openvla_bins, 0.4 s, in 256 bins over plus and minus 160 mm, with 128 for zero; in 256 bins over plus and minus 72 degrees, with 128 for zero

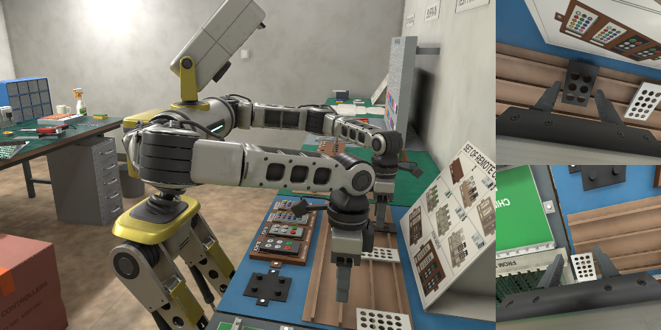R 169 214 689, 1 95 31, 23 -30 93, 56. L 357 143 1043, 1 95 30, -26 30 -92, 64. Base. Camera 1300, -1 -95 -30

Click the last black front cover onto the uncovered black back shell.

128 128 128 128 128 128 129 128 137 131 128 128 128 147 128 128 128
